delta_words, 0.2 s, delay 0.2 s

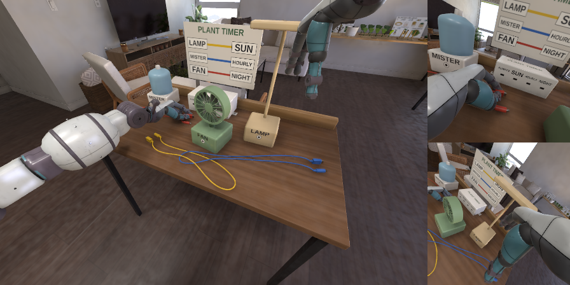R 206 148 401, 0 100 0, 7 0 100, 119, tips 21 -14 152, 30 130 154, 6 130 155. L -126 444 672, 74 66 14, 8 12 -99, 0, tips 26 -73 143, 32 -95 158, 9 -54 93. Base. Camera 452, 0 66 75, 100 0 0

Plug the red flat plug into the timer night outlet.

R right 0 L right 2 up 47 near 1 tipnear 4 ccw 4 tipleft 1t501496497i499509499m500500500 B500500500
